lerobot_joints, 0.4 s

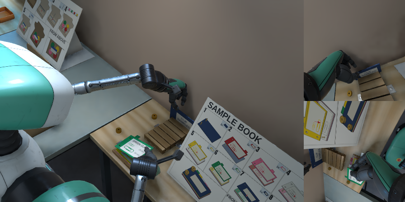R joints 12 11 -30 117 17 -73 149, 479 28 73, 53 82 -24, 12 -35 -93, 0, tips 15 39 124, 21 51 126, 4 51 124, -13 50 122, -28 49 110. L joints 63 22 -51 73 28 -61 47, 698 94 105, 12 -17 -98, -99 -7 -11, 7, tips 15 -31 124, 16 -62 126, 7 -43 74, -10 -40 66, -21 -39 60. Torso joints 220. Base. Camera -54 -510 1000, 52 52 -68, 73 -68 4
{"right_j1.pos": 11.6, "right_j2.pos": 11.3, "right_j3.pos": -30.4, "right_j4.pos": 117.4, "right_j5.pos": 16.8, "right_j6.pos": -72.5, "right_j7.pos": 148.7, "right_grip.pos": 0, "right_thumb_x.pos": 14.8, "right_thumb_y.pos": 39.0, "right_thumb_z.pos": 124.5, "right_index_x.pos": 21.3, "right_index_y.pos": 51.5, "right_index_z.pos": 126.0, "right_middle_x.pos": 3.8, "right_middle_y.pos": 51.5, "right_middle_z.pos": 124.3, "right_ring_x.pos": -12.7, "right_ring_y.pos": 49.7, "right_ring_z.pos": 122.3, "right_little_x.pos": -27.9, "right_little_y.pos": 48.9, "right_little_z.pos": 109.6, "left_j1.pos": 62.9, "left_j2.pos": 21.7, "left_j3.pos": -51.0, "left_j4.pos": 72.8, "left_j5.pos": 28.4, "left_j6.pos": -60.6, "left_j7.pos": 47.2, "left_grip.pos": 7, "left_thumb_x.pos": 14.8, "left_thumb_y.pos": -31.2, "left_thumb_z.pos": 123.9, "left_index_x.pos": 15.5, "left_index_y.pos": -62.3, "left_index_z.pos": 125.7, "left_middle_x.pos": 6.6, "left_middle_y.pos": -43.5, "left_middle_z.pos": 74.1, "left_ring_x.pos": -9.5, "left_ring_y.pos": -40.2, "left_ring_z.pos": 65.6, "left_little_x.pos": -21.2, "left_little_y.pos": -39.1, "left_little_z.pos": 59.7, "t1.pos": 219.8, "forward.pos": 0.0, "left.pos": 0.0, "turn_left.pos": 0.0}

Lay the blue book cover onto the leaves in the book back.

{"right_j1.pos": 11.3, "right_j2.pos": 11.1, "right_j3.pos": -28.9, "right_j4.pos": 116.4, "right_j5.pos": 19.4, "right_j6.pos": -72.2, "right_j7.pos": 148.6, "right_grip.pos": 0, "right_thumb_x.pos": 14.8, "right_thumb_y.pos": 52.0, "right_thumb_z.pos": 119.5, "right_index_x.pos": 20.3, "right_index_y.pos": 43.5, "right_index_z.pos": 123.0, "right_middle_x.pos": 4.1, "right_middle_y.pos": 50.1, "right_middle_z.pos": 123.8, "right_ring_x.pos": -12.4, "right_ring_y.pos": 47.4, "right_ring_z.pos": 121.1, "right_little_x.pos": -27.8, "right_little_y.pos": 48.9, "right_little_z.pos": 109.5, "left_j1.pos": 62.9, "left_j2.pos": 21.7, "left_j3.pos": -51.0, "left_j4.pos": 72.8, "left_j5.pos": 28.4, "left_j6.pos": -60.6, "left_j7.pos": 47.2, "left_grip.pos": 7, "left_thumb_x.pos": 14.9, "left_thumb_y.pos": -31.2, "left_thumb_z.pos": 123.9, "left_index_x.pos": 15.4, "left_index_y.pos": -61.8, "left_index_z.pos": 125.4, "left_middle_x.pos": 6.6, "left_middle_y.pos": -43.5, "left_middle_z.pos": 73.8, "left_ring_x.pos": -9.6, "left_ring_y.pos": -40.6, "left_ring_z.pos": 65.8, "left_little_x.pos": -20.7, "left_little_y.pos": -39.3, "left_little_z.pos": 59.2, "t1.pos": 219.8, "forward.pos": 0.2, "left.pos": -0.2, "turn_left.pos": 0.0}
